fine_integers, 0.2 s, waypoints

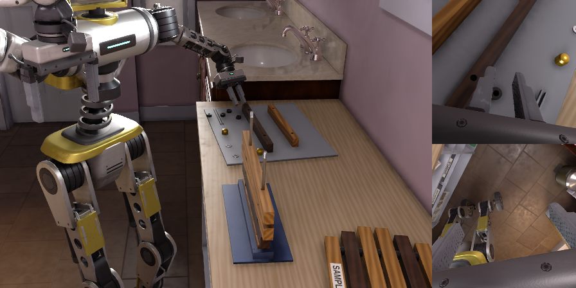R 336 -322 437, 0 0 -100, 0 -100 0, 110. L 63 604 81, 66 -25 -71, -35 -94 0, 24. Base. Camera 1054 -799 778, -55 70 -46, 78 62 1
33567,-32183,43730,-31401,-2,0,11000,6314,60441,8078,27391,-4976,11322,2397,0,0,0

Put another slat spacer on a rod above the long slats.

33568,-32180,43734,-31405,-3,-1,11000,5911,60659,6777,27387,-4978,11328,2697,-6,-2,-1
